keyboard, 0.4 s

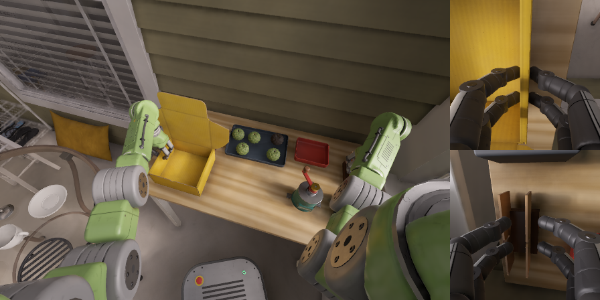R 542 702 383, 16 99 -5, -95 17 28, 32, tips 18 -24 146, 18 24 146, -18 24 146, -18 -24 146. L -277 732 484, 0 100 0, -95 0 31, 6, tips 18 10 146, 18 -12 147, -18 -11 147, -18 10 146. Base. Camera 803, 0 82 57, 100 0 0

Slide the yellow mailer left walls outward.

L> z12 thumb 0 9 1 index 0 -9 1 middle 0 -9 1 ring 0 10 1
